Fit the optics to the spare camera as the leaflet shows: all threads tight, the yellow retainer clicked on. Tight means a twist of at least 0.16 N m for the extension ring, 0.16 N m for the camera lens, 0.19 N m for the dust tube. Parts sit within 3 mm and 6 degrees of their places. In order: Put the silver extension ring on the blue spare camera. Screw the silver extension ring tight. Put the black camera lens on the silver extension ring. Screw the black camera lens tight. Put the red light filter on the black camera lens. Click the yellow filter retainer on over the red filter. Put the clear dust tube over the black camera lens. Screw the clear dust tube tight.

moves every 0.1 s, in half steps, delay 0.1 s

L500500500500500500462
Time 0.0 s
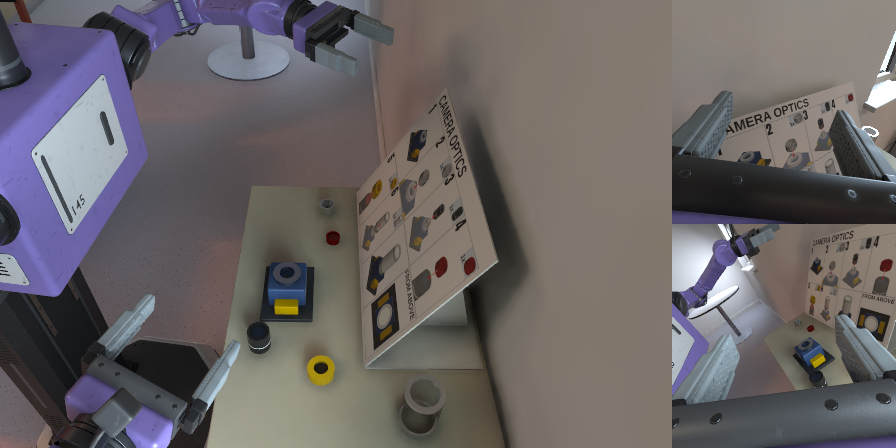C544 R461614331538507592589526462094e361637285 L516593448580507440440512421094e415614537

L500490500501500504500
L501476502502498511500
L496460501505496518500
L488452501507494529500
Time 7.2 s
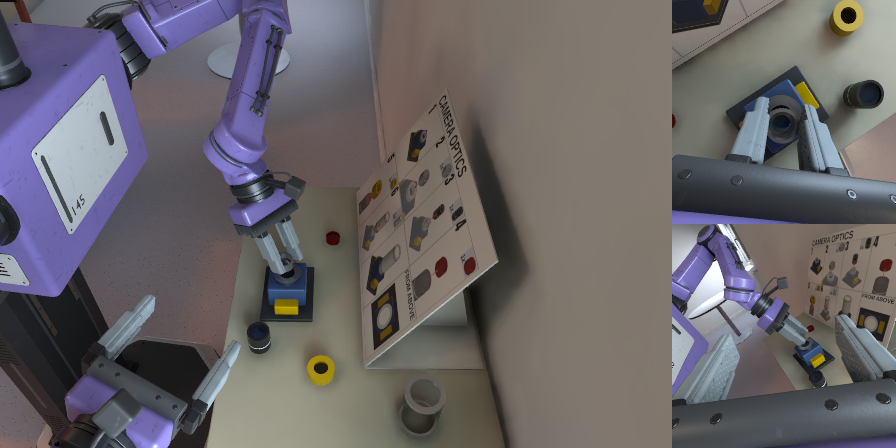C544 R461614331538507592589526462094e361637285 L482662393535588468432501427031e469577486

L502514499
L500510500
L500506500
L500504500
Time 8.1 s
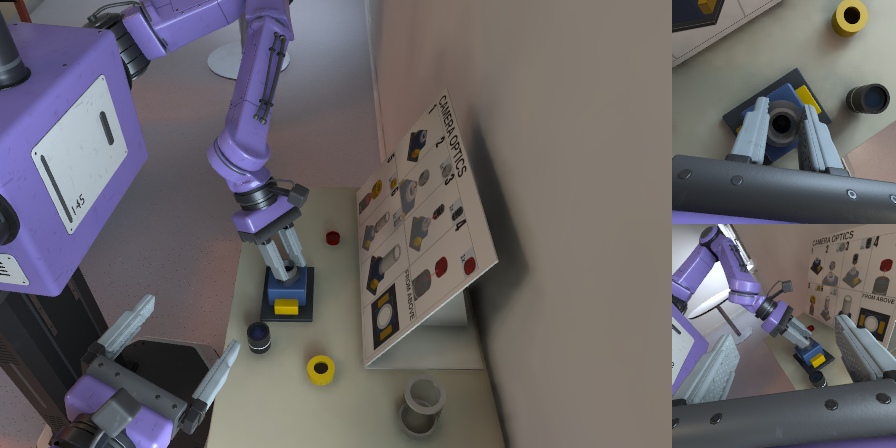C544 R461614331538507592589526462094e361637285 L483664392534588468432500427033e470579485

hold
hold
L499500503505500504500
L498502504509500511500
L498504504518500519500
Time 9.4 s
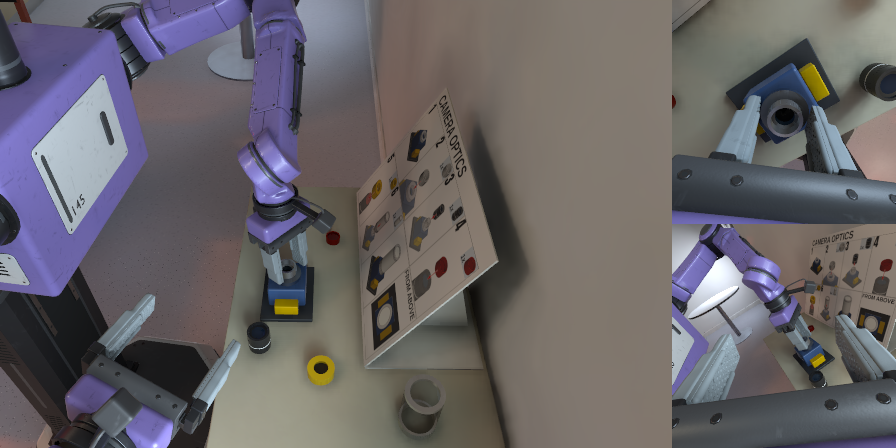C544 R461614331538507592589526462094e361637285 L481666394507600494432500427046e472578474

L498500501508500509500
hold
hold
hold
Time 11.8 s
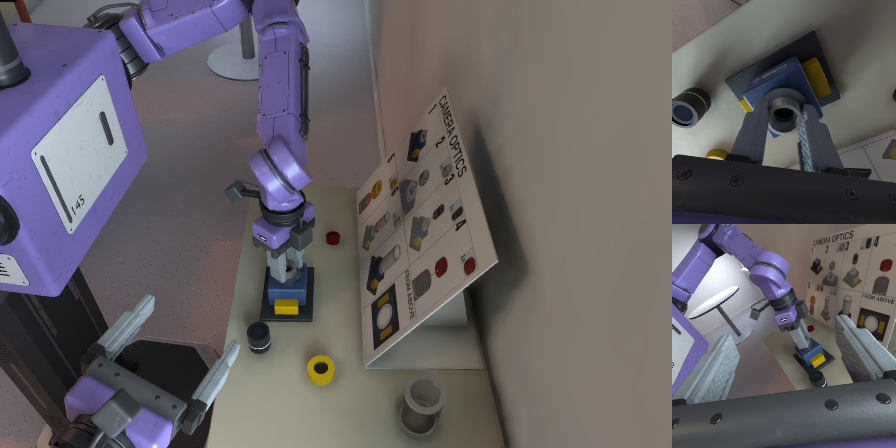C544 R461614331538507592589526462094e361637285 L481666394500600500569500573031e472576471

hold
hold
hold
L501500502502482499510
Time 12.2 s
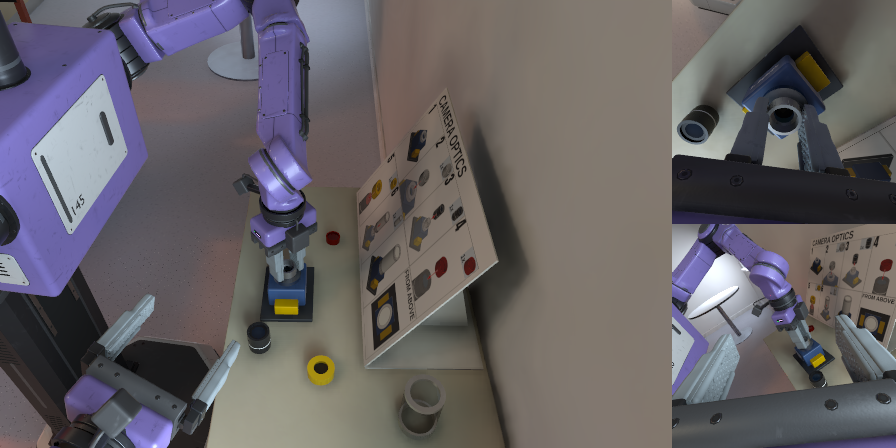C544 R461614331538507592589526462094e361637285 L481666394500600500578500563031e472576470

L501500502502458499500
L500498500500420500500e498494497
L500498500500390500500
L498498501500368500500
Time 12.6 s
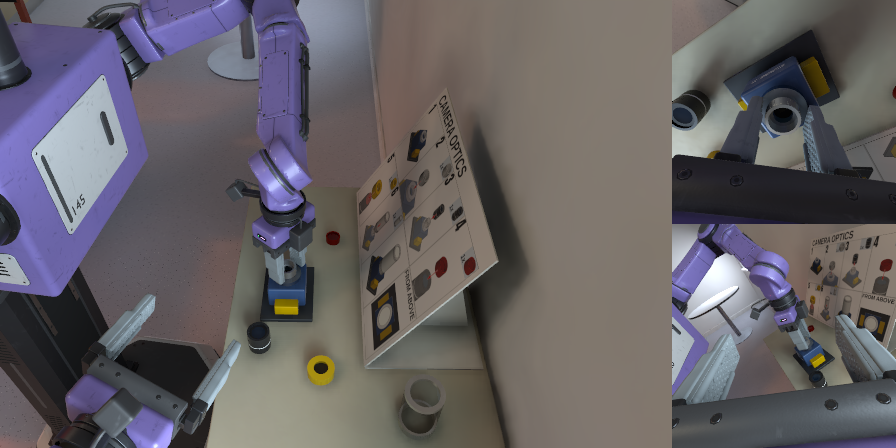C544 R461614331538507592589526462094e361637285 L481666394500600500558500582041e472576470

L500500500500360500500
L500500500500358500500
L500500500499358498500
L500500500499358498500
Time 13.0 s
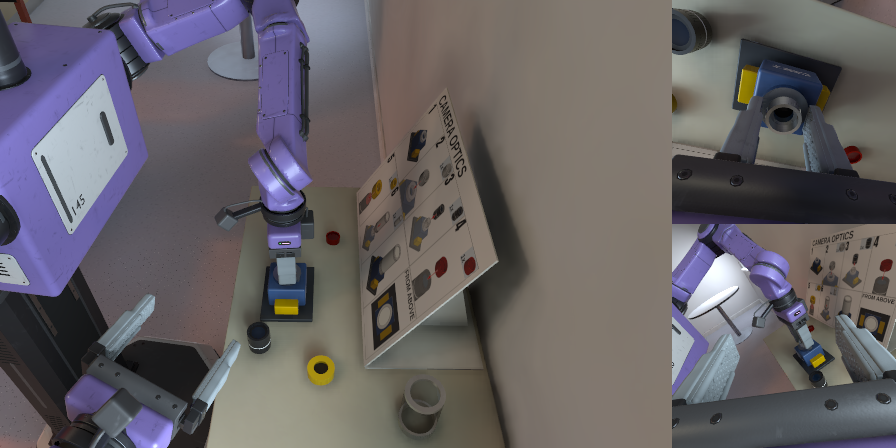C544 R461614331538507592589526462094e361637285 L481666394500600501482499598041e472576470

L498500501499358498500
L498500501498358501500
L500500500498358501500
L500500500498358501500
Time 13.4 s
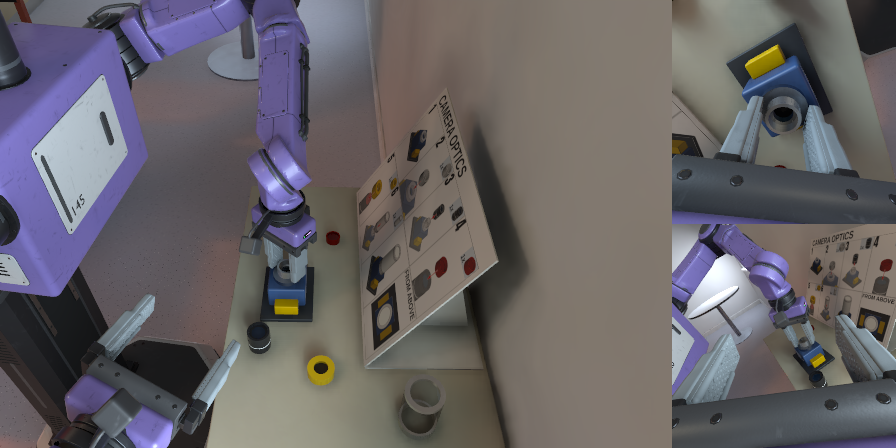C544 R461614331538507592589526462094e361637285 L481666395500600500416500554041e472577471

L500500500500358500500
L500500500500358500500e499498498
L500500500500358500500
L500500500499358498500
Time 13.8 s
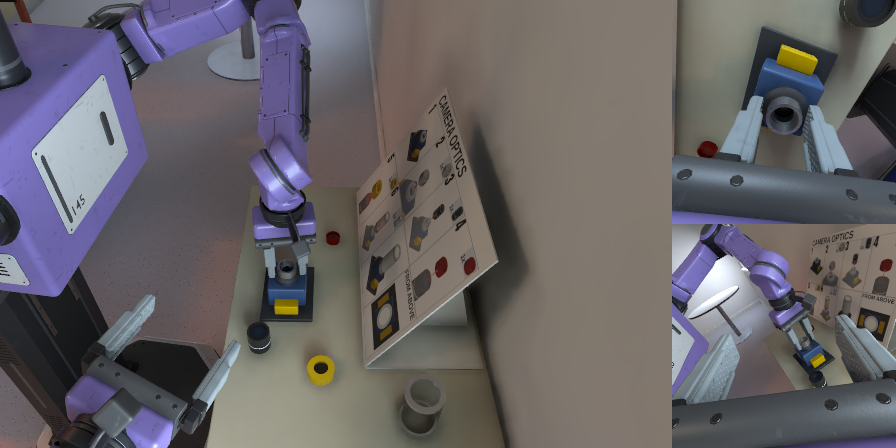C544 R461614331538507592589526462094e361637285 L481666394500600500403500476041e472578471

L500500500500358500500
L500500500500360500500
L500500500500358500500
L500500500500358500500
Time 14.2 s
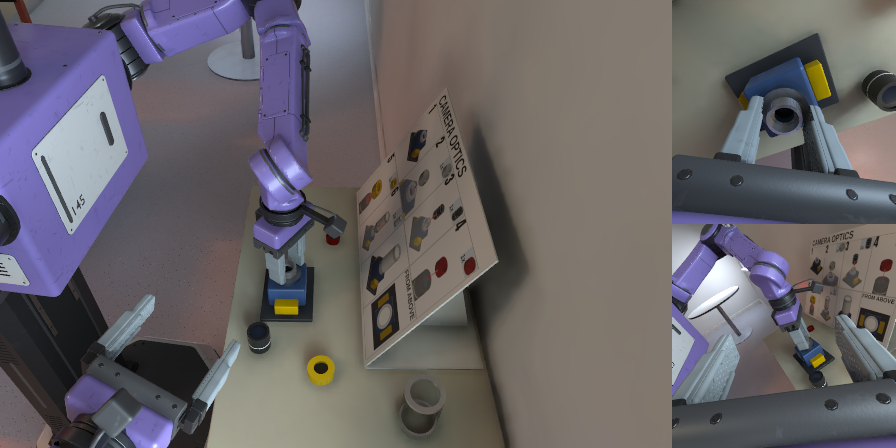C544 R461614331538507592589526462094e361637285 L481666394500600500451500413041e472578471

L498498501500358500500
L500498500500358500500
L500500500500358500500
L500500500500358500500
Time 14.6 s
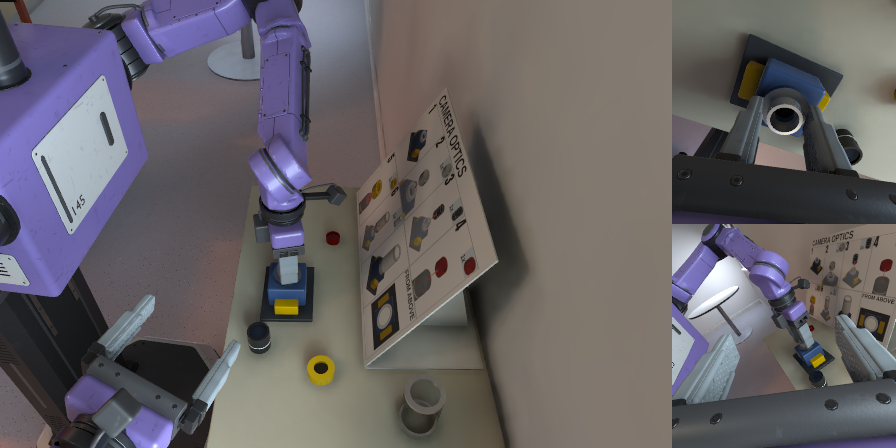C544 R461614331538507592589526462094e361637285 L481666394500600500531500405041e473579472

L500500500500358500500
L500500500500358500500
L500500500500366500500
L500500500500404500500
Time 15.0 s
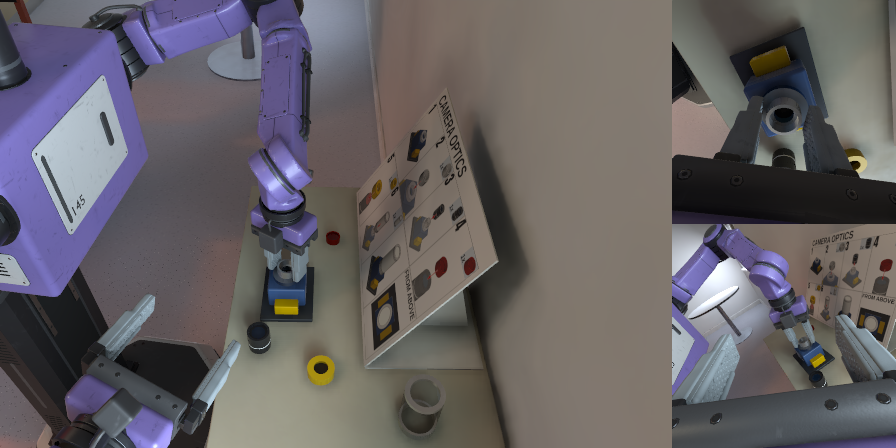C544 R461614331538507592589526462094e361637285 L481666394500600500590500457041e473581472

L498500501500448500500
hold
hold
hold
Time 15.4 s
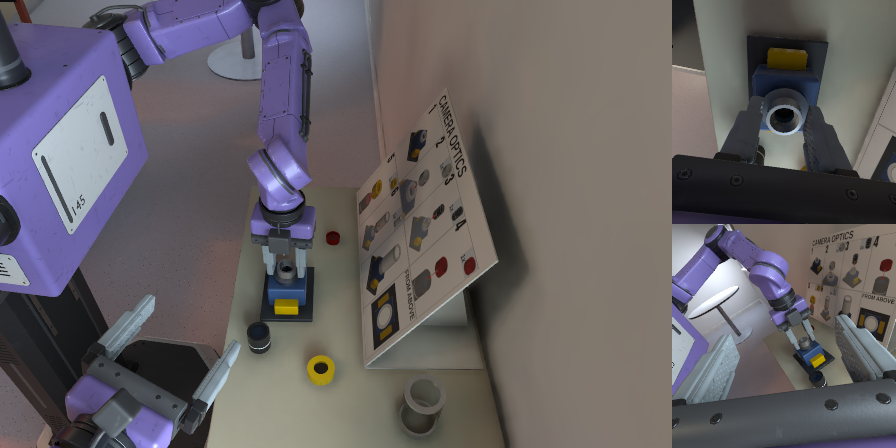C544 R461614331538507592589526462094e361637285 L481666394500600500599500489041e473582473

hold
L500500500500520500484
L500500500500542500500
L500500500500580500500
L500500500500610500500
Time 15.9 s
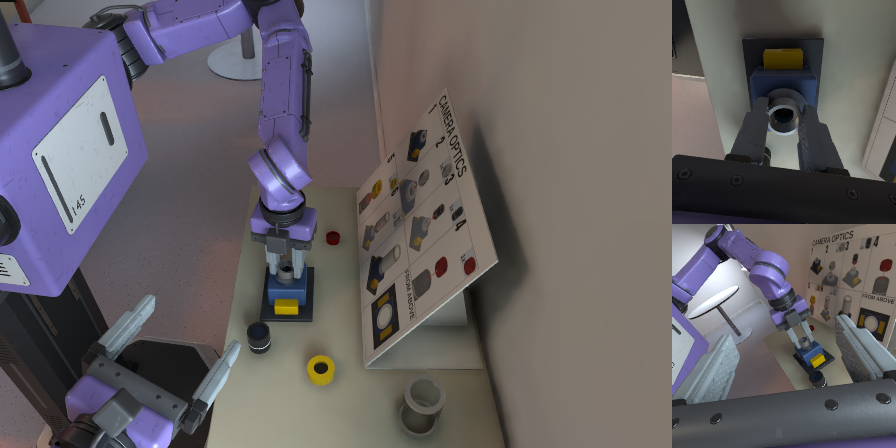C544 R461614331538507592589526462094e361637285 L481666394500600500597500475031e473582473

L500500500500630500500
L500500500500638500492
L500500500500640500500
L498500501502642499500
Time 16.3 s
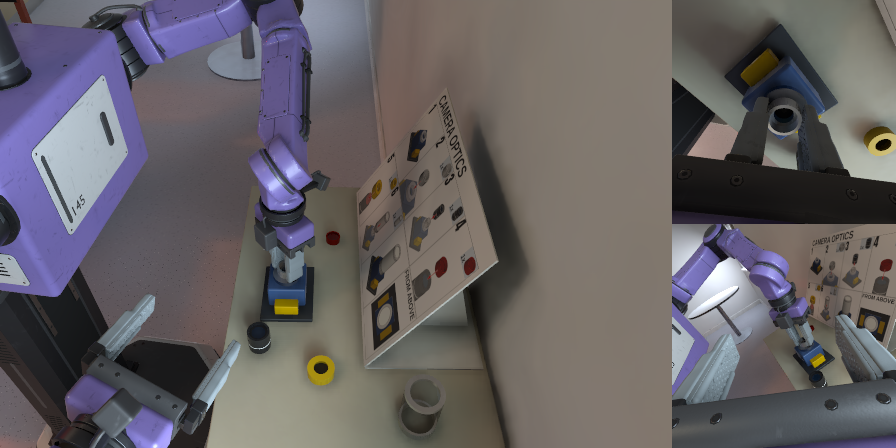C544 R461614331538507592589526462094e361637285 L481666394500600500556500417031e473581472

L498500501502642499500
L498500501502642499500
L498500501501640502500
L498500501501640502500
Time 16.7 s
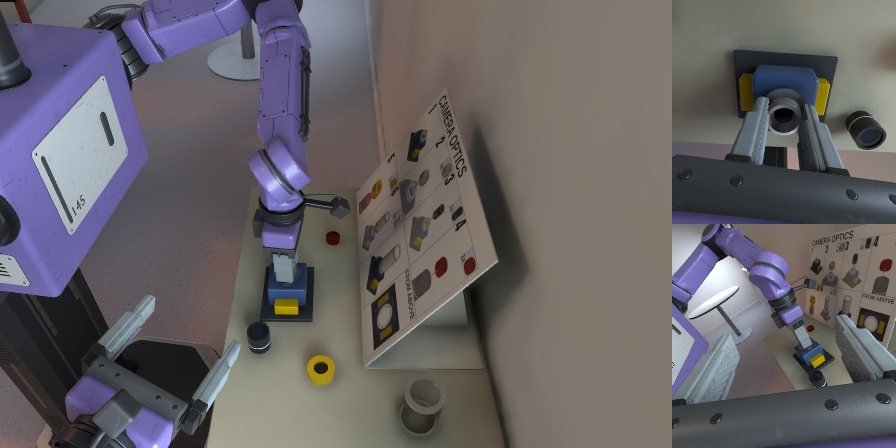C544 R461614331538507592589526462094e361637285 L481666394501600500478500403031e473579472

L498500501501640502500
L499500503500642500500e496488493
L499500503500642500500
L499500503502642499500
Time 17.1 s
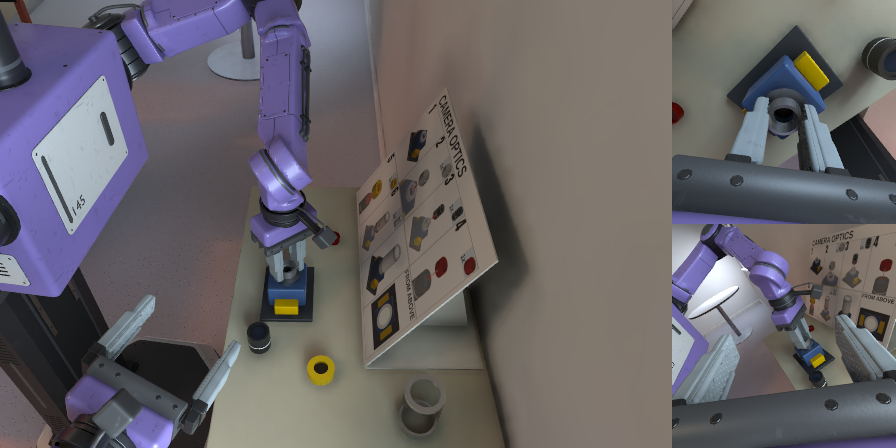C544 R461614331538507592589526462094e361637285 L481666394500600500414500449031e472578471

L499500503502640499500
L500500500500640500500
L500500500500640500504
L500500500500642500500
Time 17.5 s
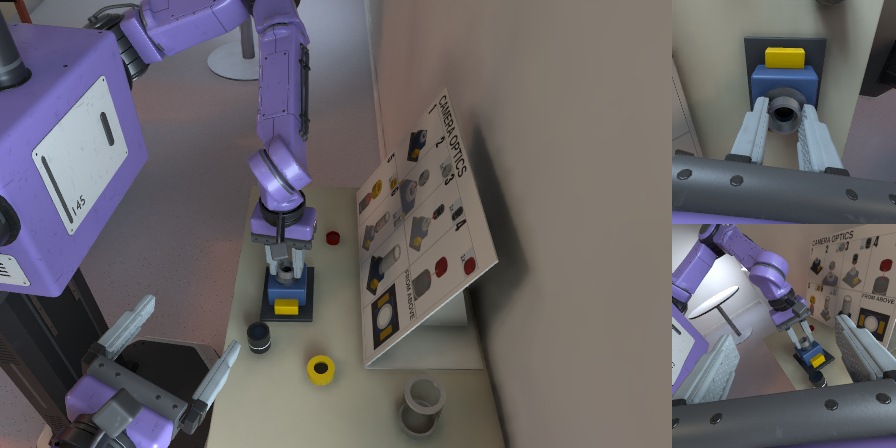C544 R461614331538507592589526462094e361637285 L481666394500600500404500527031e472577471

L500500500500642500500
L500500500502642499500
L498500501502640499500
L498500501502640499500
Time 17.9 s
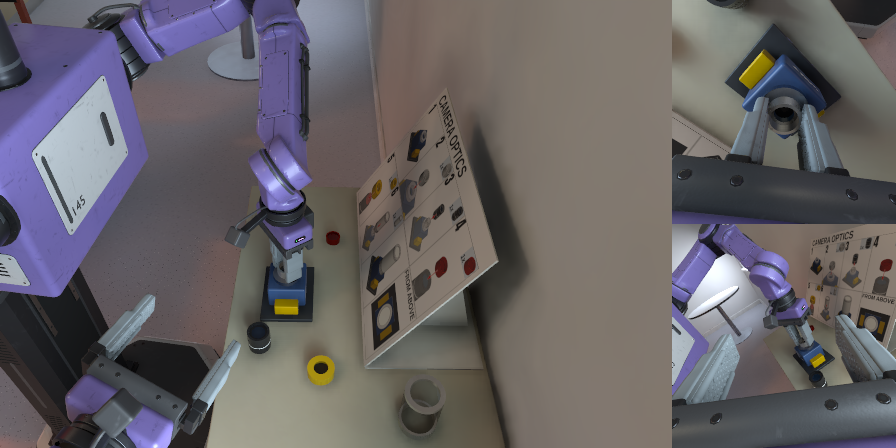C544 R461614331538507592589526462094e361637285 L481666394500600500454500589031e472577471

L498500501501640502500
L498500501501642502500
L498500501501642502500
L498500501502634499500
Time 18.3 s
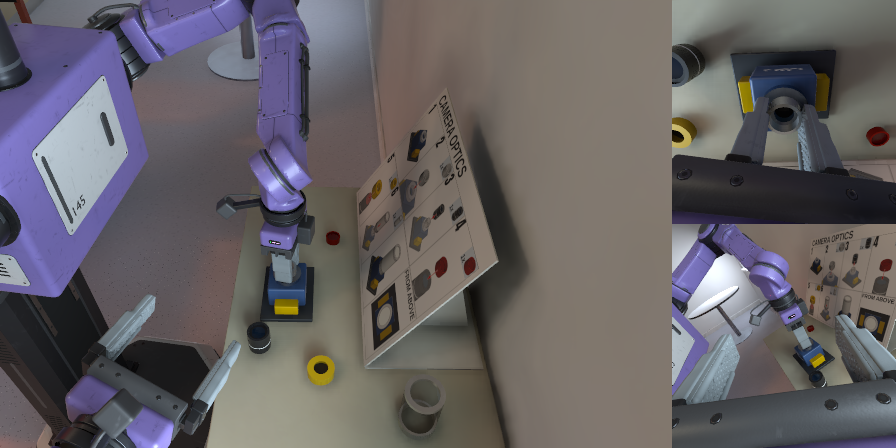C544 R461614331538507592589526462094e361637285 L481666394500600500532500595031e472576470

L499500503502596499500
L499500503502552499500
hold
hold
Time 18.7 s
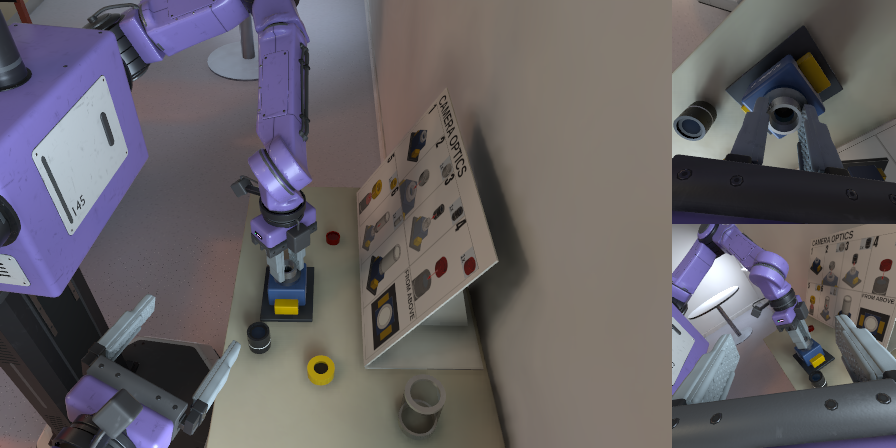C544 R461614331538507592589526462094e361637285 L481666394500600500575500566031e472576470

hold
L499500503500480500510
L499500503500458500500
L500500500500420500500e499494496
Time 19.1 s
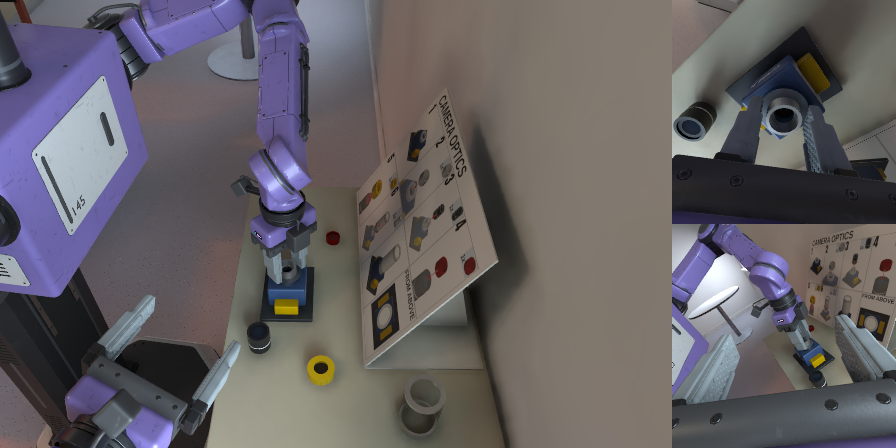C544 R461614331538507592589526462094e361637285 L481666394500600500573500569041e472576470

L500498500500390500500
L502500499500370500500
L500500500500362500500
L500500500500360500500
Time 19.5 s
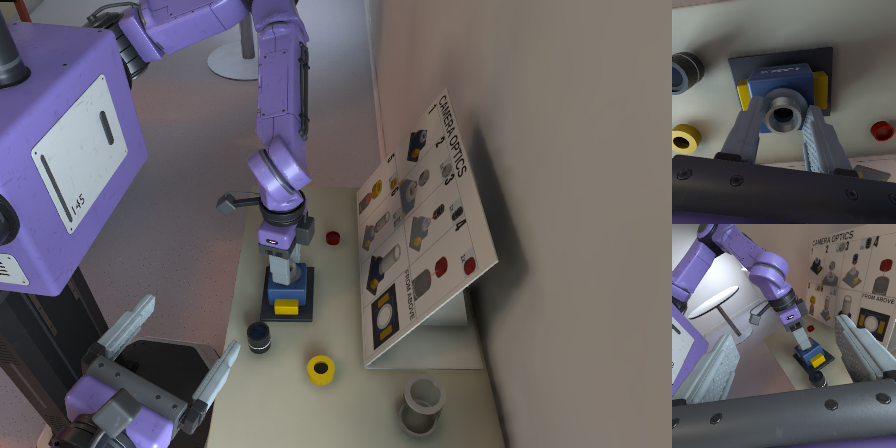C544 R461614331538507592589526462094e361637285 L481666394500600500520500598041e472576470

L500498500500358500500
L500500500500358500500
L500500500500358500500
L498500501500360500500
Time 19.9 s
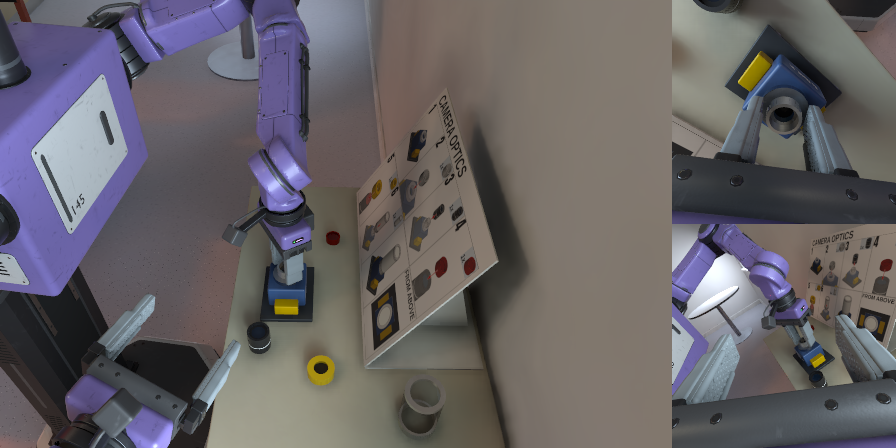C544 R461614331538507592589526462094e361637285 L481666394500600501442500582041e472576470

L500500500499360498500
L500500500499360498500
L500500500499360498500
L500500500498358501500e499500503
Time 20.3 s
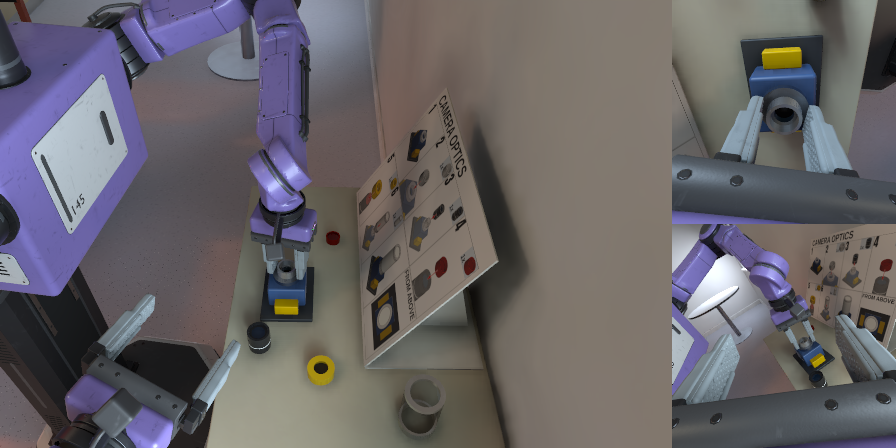C544 R461614331538507592589526462094e361637285 L481666394500600501401500515041e472577470

L498500501498358501500
L500500500500358500500
L500500500500360500500
L500500500500360500500
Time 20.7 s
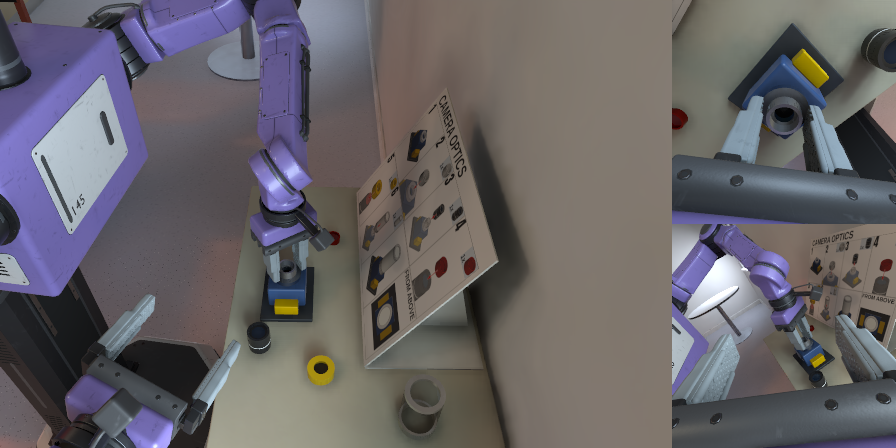C544 R461614331538507592589526462094e361637285 L481666394500600500422500438041e472578471

L501500502500360500500
L499500503500358500500
L500500500500358500500
L500500500500358500500
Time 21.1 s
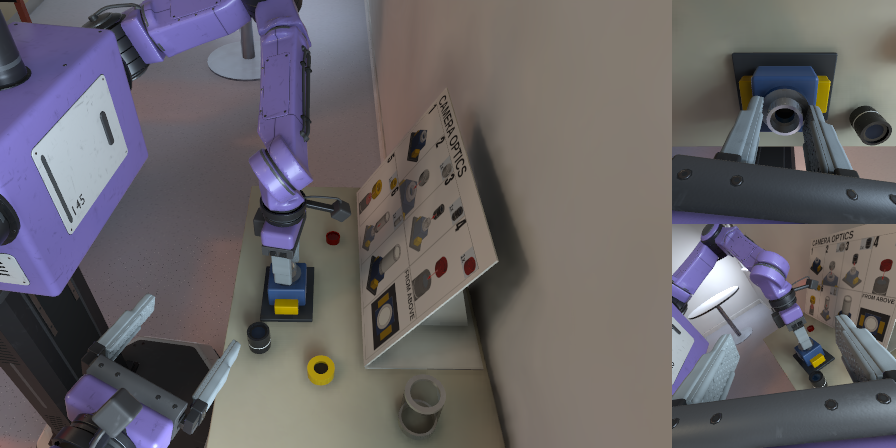C544 R461614331538507592589526462094e361637285 L481666395500600500491500400041e473579471

L500500500500360500500
L500500500500360500500
L498500501500360500500
L500500500500360500500
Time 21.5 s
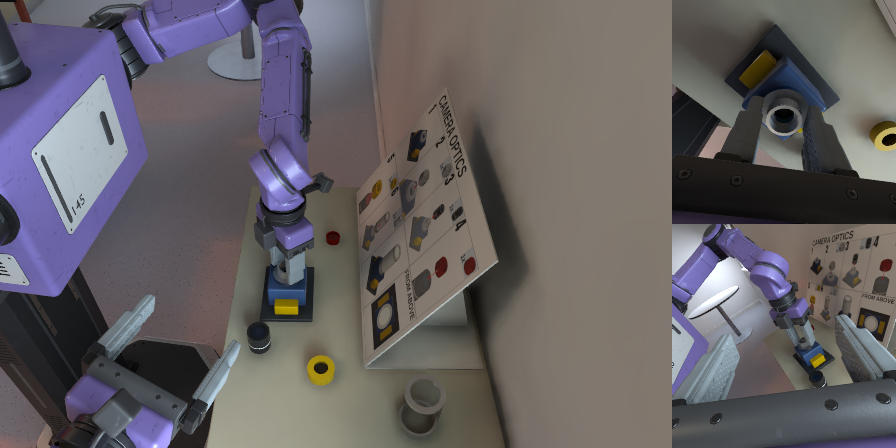C544 R461614331538507592589526462094e361637285 L481666394500600500566500425041e473580472

L500500500500366500500
L500500500500404500500
L500498500500448500500
hold
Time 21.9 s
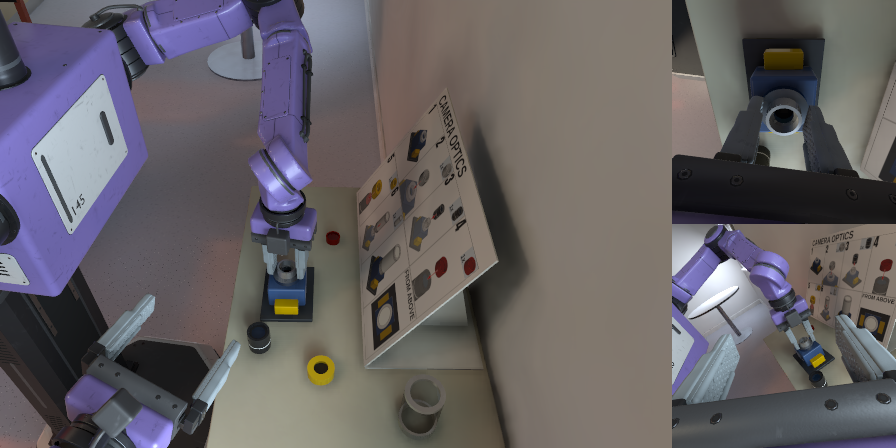C544 R461614331538507592589526462094e361637285 L481666394500600500599500484041e473582473

hold
L500500500
hold
L500500500500510500485
L500500500500528500500
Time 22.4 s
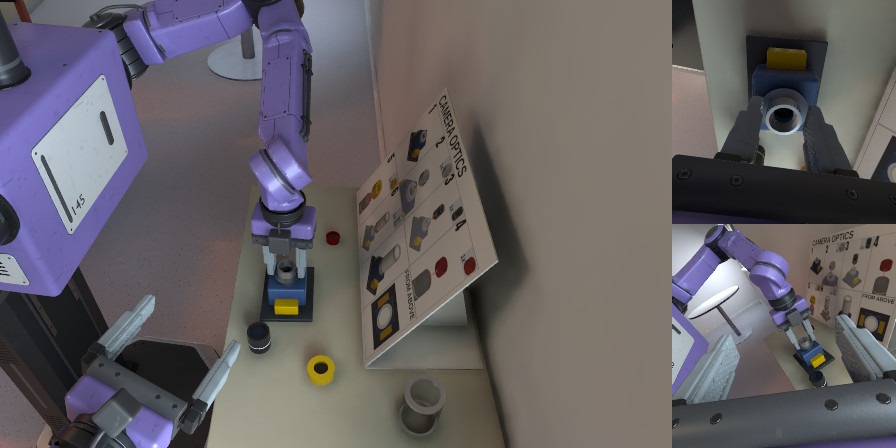C544 R461614331538507592589526462094e361637285 L481666394500600500599500488038e473582473

L500500500500560500500
L500500500500594500500
L500500500500622500492
L500500500500634500500
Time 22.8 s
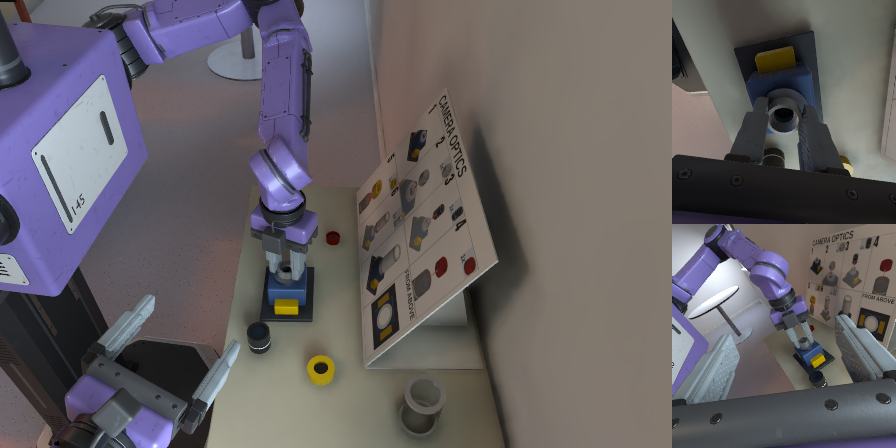C544 R461614331538507592589526462094e361637285 L481666394500600500588500453031e473582473

L500500500502640499500
L500500500502640499500
L498500501502642499500
L498500501500642500500
